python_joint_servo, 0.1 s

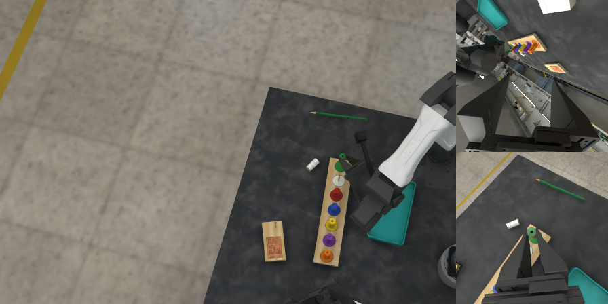R joints 55 6 129 59 135 -71, 304 -215 80, 48 -55 -69, -75 -66 0, 15. L joints 7 -13 130 35 34 -26, 302 141 120, 16 -85 -50, 79 42 -45, 75. Camera 342 571 1801, 13 -40 -91, -98 -17 -7
right.servo_j([0.956, 0.104, 2.252, 1.027, 2.358, -1.241])
right.gripper.move(0.015)
left.servo_j([0.116, -0.219, 2.268, 0.614, 0.600, -0.458])
left.gripper.move(0.075)

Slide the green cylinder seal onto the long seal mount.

right.servo_j([0.956, 0.112, 2.269, 0.995, 2.357, -1.242])
right.gripper.move(0.005)
